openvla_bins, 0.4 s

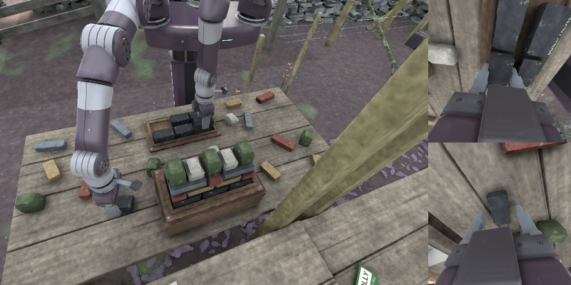R -305 182 666, -8 60 80, -8 -80 60, 68. L -46 -89 888, -8 60 79, -36 -76 54, 45. Base. Camera 1513, 8 -61 -79

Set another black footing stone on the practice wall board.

127 138 142 126 128 128 185 126 138 142 129 128 128 98 128 128 128
